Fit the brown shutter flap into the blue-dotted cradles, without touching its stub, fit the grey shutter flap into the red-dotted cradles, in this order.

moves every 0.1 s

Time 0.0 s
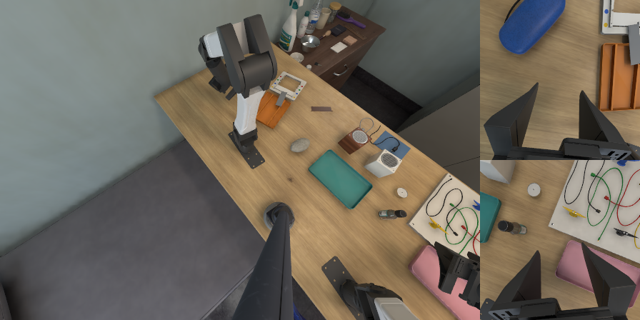C568 R652630233523589540595489471075 L493638401517594530569510428075

hold
L506500499
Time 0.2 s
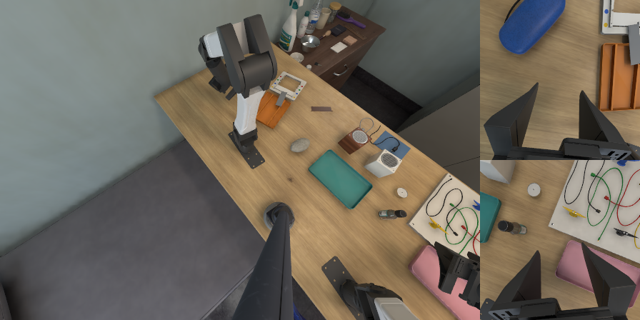C568 R652630233523589540595489471075 L493638401518594530569510428075

L514500498501500501497
L529500494501505502500
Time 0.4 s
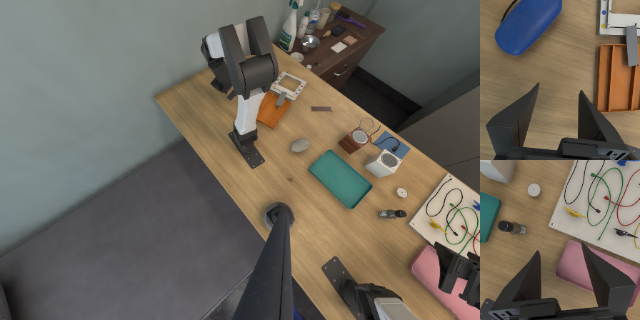C568 R652630233523589540595489471075 L496638401518594530568510428072

L544500490501514504497
L554502489501526507500
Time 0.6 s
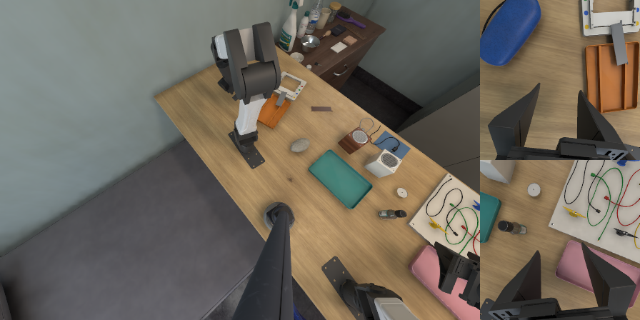C568 R652630233523589540595489471075 L506638399519594528559512420069

L559504488501539509500
L559505487501548510500
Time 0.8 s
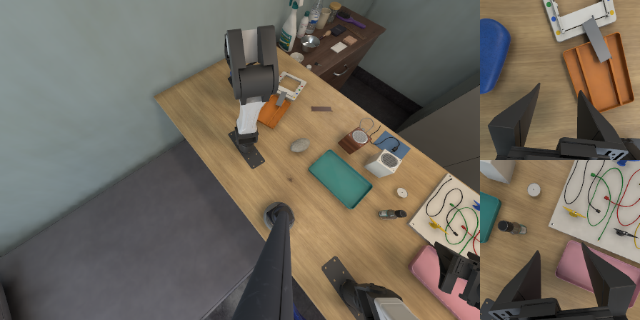C568 R652630233523589540595489471075 L518639396521595524533516407069

L556504488502552511495
L553502490503553510500
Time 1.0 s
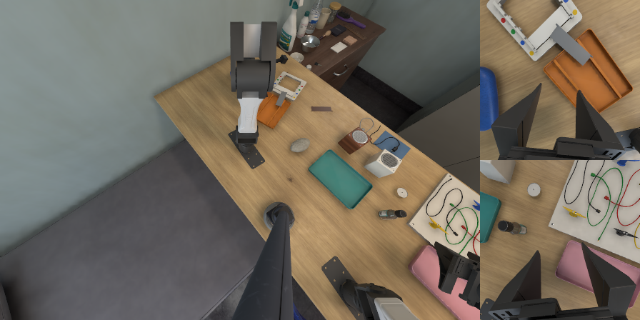C568 R652630233523589540595489471075 L529640394522596518497519402064

L550501491503553509497
L548502490503553509500
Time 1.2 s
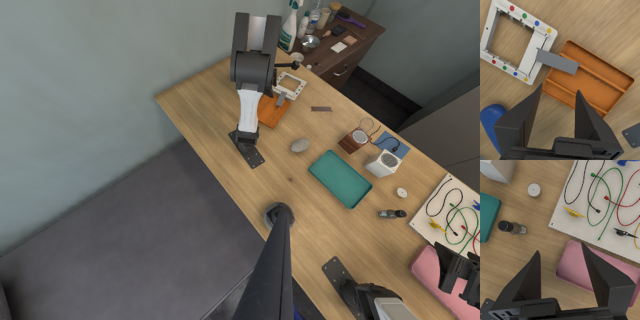C568 R652630233523589540595489471075 L539640392522597513463521409061

L547501489503554509497
L545501487503554509500
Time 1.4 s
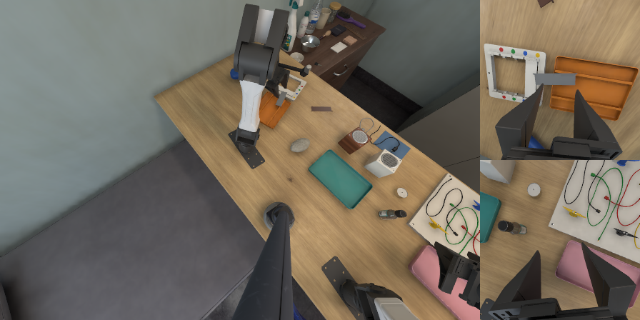C568 R652630233523589540595489471075 L549640390521597509432521429058

L542502487503554508497
L541503487503555507500
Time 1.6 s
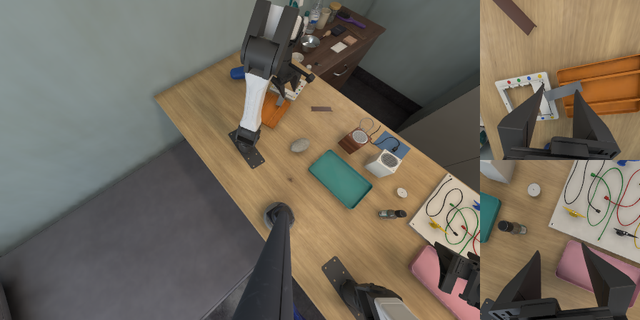C568 R652630233523589540595489471075 L558641388519598505411519459055

L540504488502555507500
L539504489503555507500
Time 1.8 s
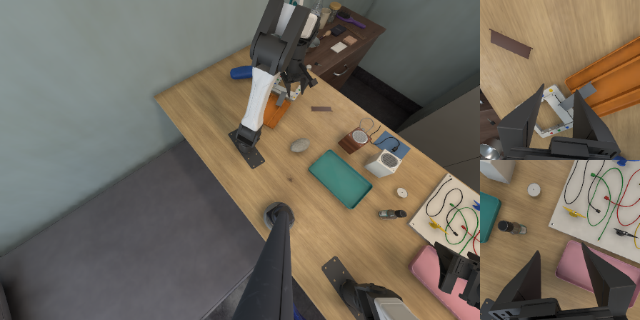C568 R652630233523589540595489471075 L566641386516599501401516494055

L538505490503555507495
L537505491502554506500
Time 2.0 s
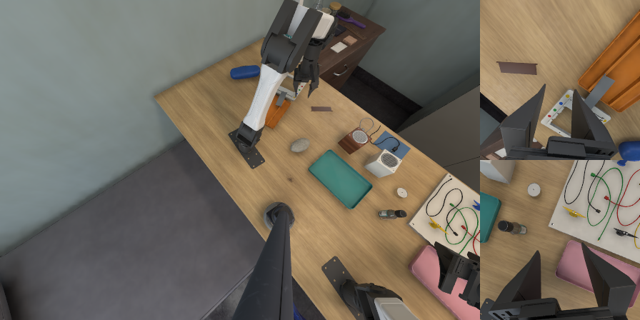C568 R652630233523589540595489471075 L574642384513599499405512530050

L538506492502554506497
L537507492502555506500
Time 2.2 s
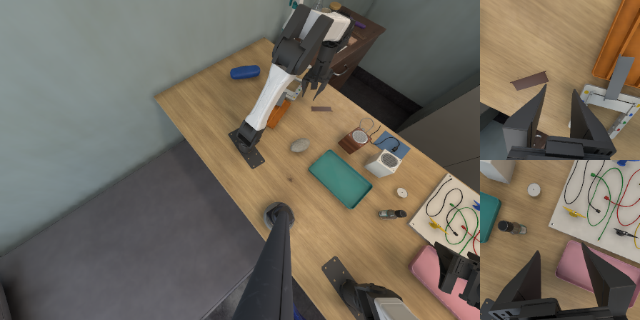C568 R652630233523589540595489471075 L582643383509600497422509562047

L535506492502554506497
L532507493502553506500
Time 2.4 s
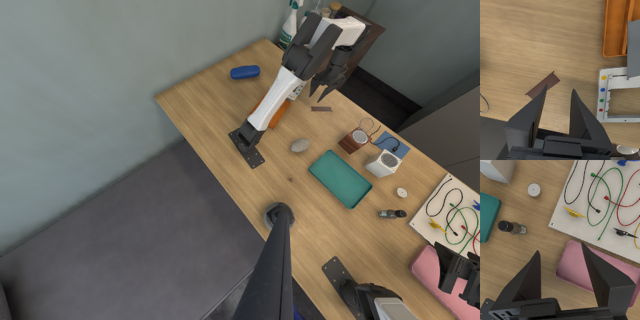C568 R652630233523589540595489471075 L589644382506600497449506586044

L529508493501549506500
L524509494501542506500
